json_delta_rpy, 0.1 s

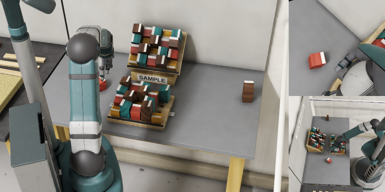R 200 523 134, -19 -17 -97, 45 86 -24, 31, tips 15 15 124, 15 79 126, 7 43 74. Base. Camera 52 -913 1270, 16 73 -66, 97 -25 -4

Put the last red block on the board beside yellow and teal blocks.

{"arm": {"position": {"x": -3.9, "y": 11.9, "z": -2.8}, "rotation": {"roll": 1.6, "pitch": -4.1, "yaw": 7.2}}}
